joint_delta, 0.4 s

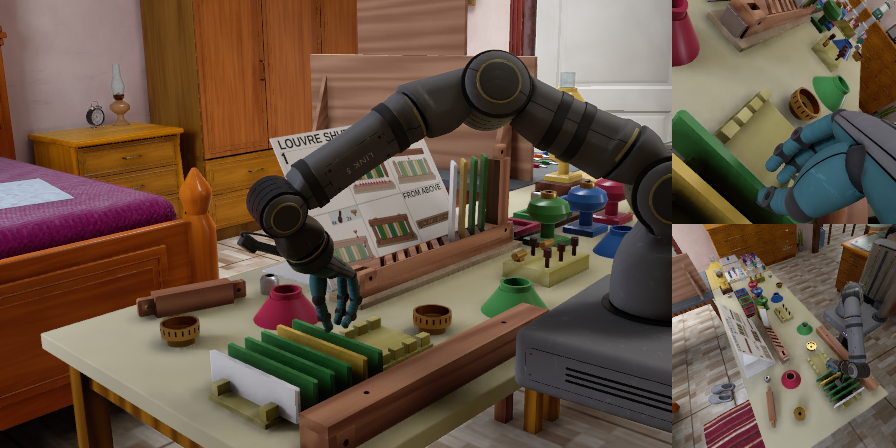R joints -28 54 27 72 139 -94 -24, 420 252 73, 0 0 -100, -7 -100 0, 13, tips 12 27 105, 20 52 105, 5 52 105. Torso joints 519. Base. Camera -262 1008 479, 64 -72 -25, -75 -66 -3

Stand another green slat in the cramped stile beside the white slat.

R497514497495494504498501t500500500i500500500m500500500 B500500500
